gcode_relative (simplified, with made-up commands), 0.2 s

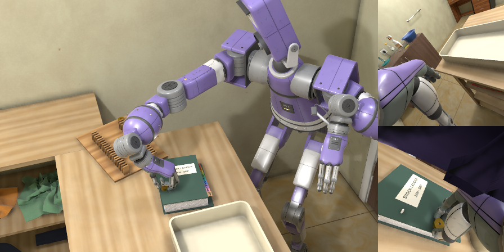R 599 -181 66, 0 0 -100, -55 83 0, 19, tips 15 27 124, 24 60 126, 7 62 126, -10 41 66. L 421 299 205, 0 0 -100, -97 -25 0, 96, tips 15 12 123, 21 -106 124, 4 -106 125, -13 -107 122. Base. Camera 1643 659 1378, -64 -45 -62, -55 83 -4

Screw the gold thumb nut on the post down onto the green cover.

T1 G91 G1 X-0.5 Y-0.7 Z-0.6 A0.0 B0.1 C0.2 S2.7
T1 M100 (thumb) 0.5 11.2 -1.5
T1 M100 (index) -0.7 -2.0 -1.0
T1 M100 (middle) -0.4 -2.6 -1.5
T1 M100 (ring) 0.0 0.1 -1.0
